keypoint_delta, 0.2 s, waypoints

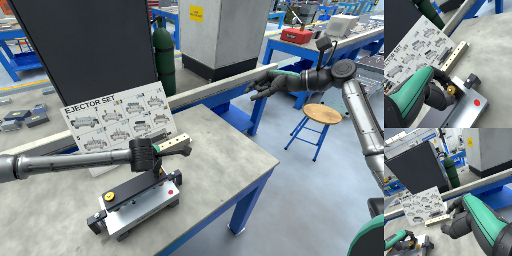R 187 273 489, -82 54 -16, -18 0 98, 16, tips 15 25 124, 15 68 125, 6 44 74, -10 40 66, -22 39 60. L -115 493 360, 0 100 -1, 20 -1 -98, 20, tips 16 -27 124, 24 -64 125, 6 -60 125, -10 -40 64, -21 -40 58. Base. Head -15 39. Camera 638, 0 65 76, 100 -1 0

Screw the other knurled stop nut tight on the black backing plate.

R500500500500501504502501495t500500500i499500500m500500500r500500500l500500500 L502499500487501515514501484t501480494i499513496m500511496r500500497l501500498 B500500500 E500499
